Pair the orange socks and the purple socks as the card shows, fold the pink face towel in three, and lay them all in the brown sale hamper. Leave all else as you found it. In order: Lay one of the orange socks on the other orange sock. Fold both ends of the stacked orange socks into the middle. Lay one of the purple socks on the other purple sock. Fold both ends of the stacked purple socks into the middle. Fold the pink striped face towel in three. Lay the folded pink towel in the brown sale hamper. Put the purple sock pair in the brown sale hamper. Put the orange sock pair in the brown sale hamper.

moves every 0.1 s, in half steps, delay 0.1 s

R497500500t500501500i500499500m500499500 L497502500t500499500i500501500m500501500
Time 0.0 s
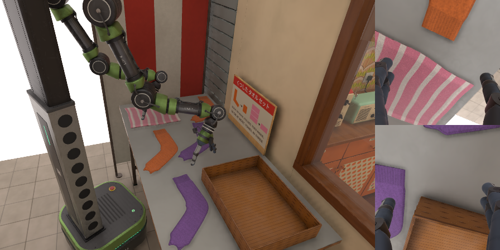C533 R528708498500600500571500571126t500425646i512574647m488574647e457632508 L454708596500600500429500429126t500575645i512426647m488426647e384630592

R496496501502500493500t500509500i500491500m500491500 L497498500509500495500t500491500i500509500m500509500
R494488503505502482500t500512500i500488500m500488500 L494490500520498489500t500488500i500512500m500512500
R488480508508504471500t500511500i500489500m500489500 L490480501529496481500t500489500i500511500m500511500
R480472516511506462500t500510499i500490499m500490499 L484470504530494477500t500489500i500511500m500511500
R469466532515510458500t500511500i500489500m500489500 L477466511526490475500t500489500i500511500m500511500
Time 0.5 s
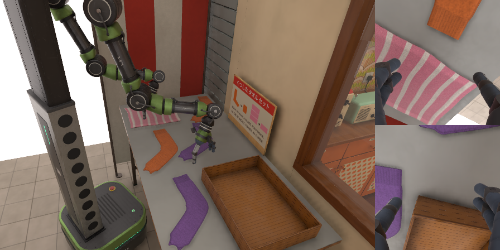C533 R528706499510599503571491570107t500437646i512561647m488561647e452634507 L453706596506599510431512429108t500563646i512438647m488438647e380632590

R461460546517514457500t500511500i500489500m500489500 L470462518522486477500t500489500i500511500m500511500
R450458564520520460500t500512500i500488500m500488500 L462458527516480479500t500489500i500511500m500511500
R440456579522524465500t500511500i500489500m500489500 L454456533512476481500t500489500i500511500m500511500
R430454591523528472500t500511500i500489500m500489500 L447454540509472480500t500489500i500511500m500511500
R425454601525530479500t500511500i500488500m500488500 L442454544506468483500t500489500i500511500m500511500
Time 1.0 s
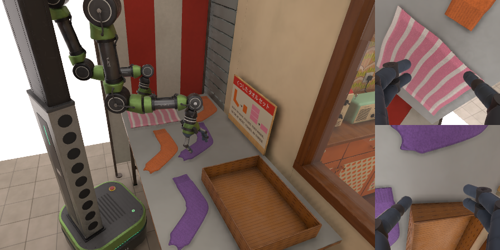C533 R520698511538592511573463558075t500454646i512545647m488545647e428638507 L447698601519595525443531424076t500547646i512454647m488454647e363636587

R422456607524532485500t500512500i500488500m500488500 L441456548505466485500t500489500i500512500m500512500
R421458611526532492500t500512500i500488500m500488500 L439458549502464487500t500488500i500512500m500512500
R419460612524532499500t500512500i500488500m500488500 L438462551499464487500t500488500i500512500m500512500
R419462612524530502500t500502500i500498500m500498500 L438462551499464487500t500494500i500504500m500504500
R419464612522530506500t500510497i500492498m500492498 L438464551497466489500t500491497i500508498m500508498
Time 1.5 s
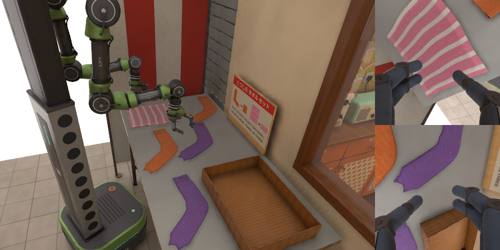C533 R506689530548586516579450536045t500469646i512530647m488530647e411637502 L436689610522593531464537415046t500532646i512469647m488469647e348638585

R420466614522530509500t500505500i500495500m500495500 L439464549499466490500t500495500i500504500m500504500
R419468615521532513500t500510497i500492498m500492498 L439466549497464491500t500492498i500506499m500506499
R420468617521532516500t500518494i500486496m500486496 L439468549497464491500t500483495i500513497m500513497
R420468617519532518500t500504499i500497499m500497499 L438468551497464491500t500497499i500503499m500503499
R422468615521530519500t500508498i500493499m500493499 L438468551497464491500t500490497i500509498m500509498
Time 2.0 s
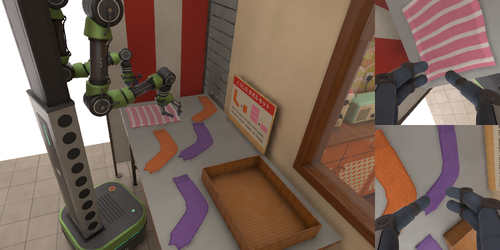C533 R488681556546587517587452508016t500485642i512518644m488518644e410636496 L423681621520592535491537407019t500517643i512481645m488481645e338637580

R422470618519530520500t500490504i500507503m500507503 L438470551497464491500t500509503i500495502m500495502
R420470617518532522500 L438470551497464491500
R422470618516532523500t500491503i500506502m500506502 L438470551499464493500t500509503
R422470618515532524500 L438470551499464493500
R422472618515532524500 L438472551499464493500
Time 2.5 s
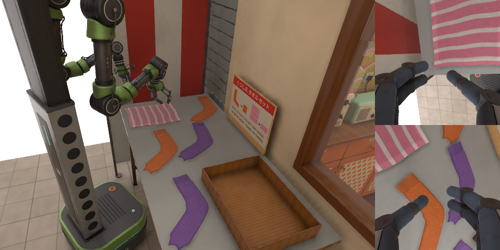C533 R472674579538591518592464482029t500477645i512522647m488522647e417637496 L410675632517591537517535408028t500523645i512478646m488478646e333636574

R422472618513534526500 L438472551499464493500
R422472618512534524500 L438472551499464493500
R422472621511534526500 L439472549499464493500
R422472621511534526500 L438474551499462493500
R420472619509534527500 L438474551502462493500
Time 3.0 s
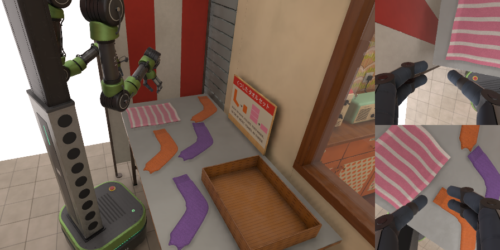C533 R456669602527595518589482459029t500476645i512523647m488523647e425638507 L397668642512591539541532414030t500524645i512477646m488477646e334636568

R422472618509536527500 L438474551502464493500
R422472618508536529500 L438474551502464493500
R423472617505536528500 L438472551502464493500
R422472615505534528500 L438474551502464493500
R422472615503536527500 L438474551502464493500
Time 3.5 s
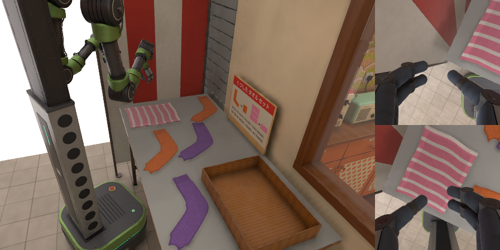C533 R440663626513598517578500437030t500476645i512523647m488523647e429636524 L385663652506591542563529428030t500524645i512477646m488477646e339636566

R422472615503536527500 L438474551502462493500
R422472615502536528500 L438474551504462493500
R420474617501536527500 L438474551504462493500
R420474617499536528500 L439474549504464493500
R422474615498536527500 L439474549504464493500
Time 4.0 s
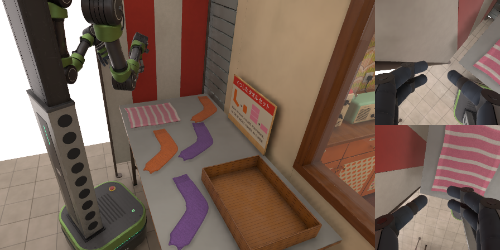C533 R424657650499599515558513420030t500476645i512523647m488523647e428631543 L372657663500590544581526447030t500524645i512477646m488477646e344637569

R423474614498536527500 L439476549506464492500
R425474613496536525500 L438476548506464492500
R428476604495532524500 L444478545506468492500
R437478593497528523500 L449480540506472495500
R451484568497522517500 L457484536506478497500i500485503
